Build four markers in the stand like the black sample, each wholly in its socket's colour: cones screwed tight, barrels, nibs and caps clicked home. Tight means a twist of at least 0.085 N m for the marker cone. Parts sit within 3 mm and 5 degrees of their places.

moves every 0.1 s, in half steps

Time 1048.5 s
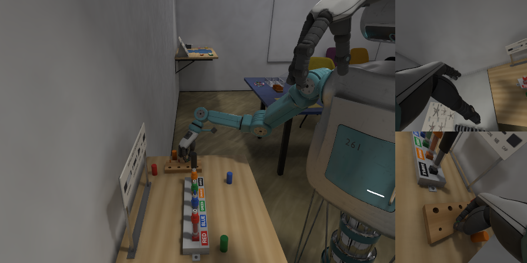C526 R488658503500600500424500435000t515538625i516556626m506544574e571610498 L547521344500600500585500552096t515512623i521394624m504394625e611517317

Rt501503499i501496499m500500499
Rt501505498i501495498m500500497
Rt500507498i501494498
Rm500500497
Rm500500497
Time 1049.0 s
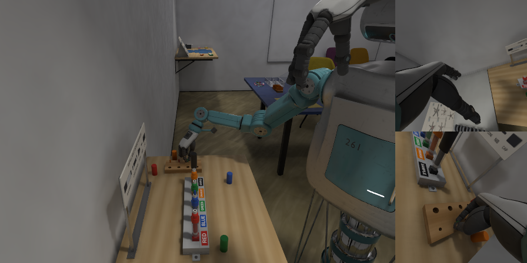C526 R488658503500600500424500435000t515538624i516555625m507544571e571610498 L547522344500600500585500552096t515512623i521394624m504394625e611517317

Rm500500497
Rm500500497
hold
Rm500500497
R498496499
R498490499
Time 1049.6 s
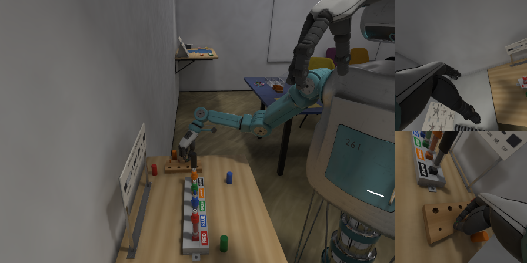C526 R488657503500600500424500435000t515539624i516555625m507544566e571610498 L547522344500600500585500552096t515512623i521394624m504394625e611517317

R500478500
R500468500
R499450489
R498428472
R496418451
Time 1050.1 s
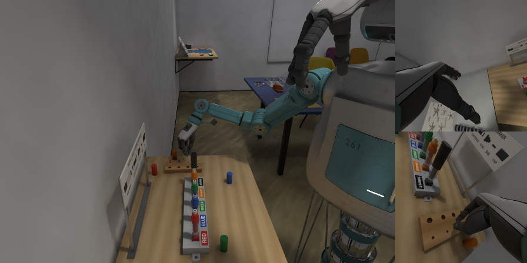C526 R487644499500600501424500435000t515539624i516555625m507544566e571609500 L547521344500600500585500552096t515512623i521394624m504394625e611517317

R495422429
R493432414
R492440405498500499500e476506476
R494450400
R497456396
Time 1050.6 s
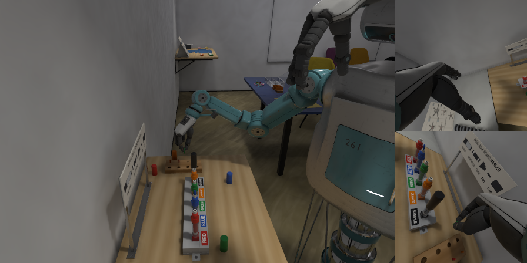C526 R486628475500600501424500435000t515539624i516555625m507544566e567610496 L547522344500600500585500552096t515512623i521394624m504394625e611517317

R497462394
R500466393
R502472392
R505476390
R509482390e473508446
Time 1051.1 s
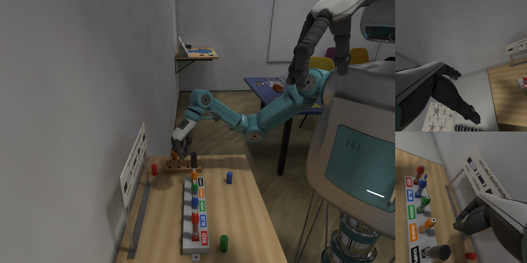C526 R486620446500600500424500435000t515539624i516555625m507544566e559610487 L547521344500600500585500552096t515512623i521394624m504394625e611517317

R517488390t502506498
R527498400
R539510416
R541520444
R533524475
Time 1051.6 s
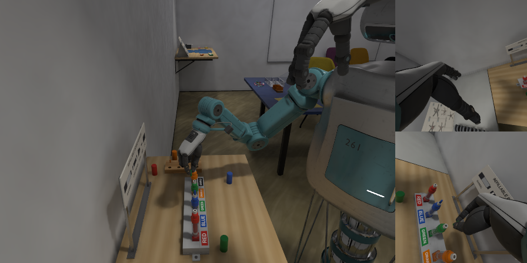C526 R495621425500600500424500435000t515539624i516555625m507544566e558614476 L547522344500600500585500552096t515512623i521394624m504394625e611517317

R521520494
hold
hold
hold
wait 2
R502502501497500503500
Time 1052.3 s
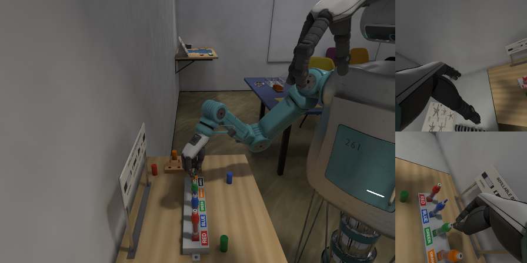C526 R497623425500600500424500435000t515539624i516555625m507544566e561616476 L547521344500600500585500552096t515512623i521394624m504394625e611517317

R504504501496500507500
R504504501493500508500
R504504501493500508500
R502508501496500505500
R500510500
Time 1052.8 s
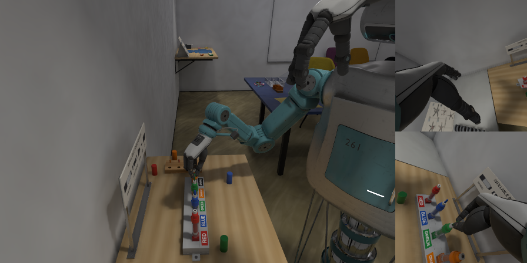C526 R497624425494600495424492435000t515539624i516555625m507544566e566618478 L547521344500600500585500552096t515512623i521394624m504394625e611517317

R500512500
R500512500
hold
hold
Rt500505499i501494498
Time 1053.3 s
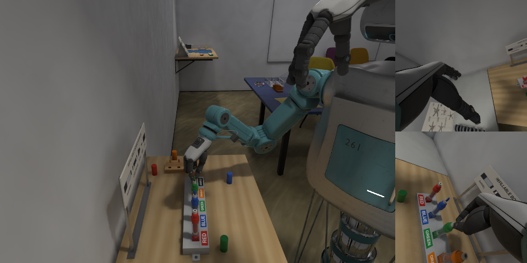C526 R497626425494600495424492436000t515539624i516555625m507544566e567619478 L547521344500600500585500552096t515512623i521394624m504394625e611517317

hold
hold
Rt500503499i500497499
Rt501500500i500501500
Rt501499500
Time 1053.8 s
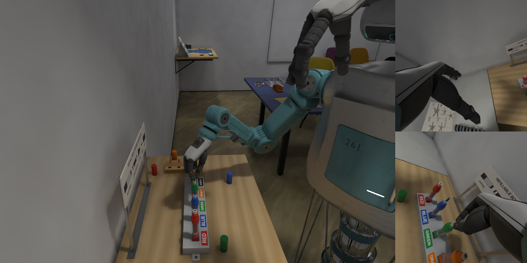C526 R497626425494600495424492436000t515538625i516556625m507544566e567619478 L547521344500600500585500552096t515512623i521394624m504394625e611517317

Rt501499500i500502500
Rt500498500i500502500
Rt500497500i500503500
Rt500495500i499505500m500500502
Rm500498504
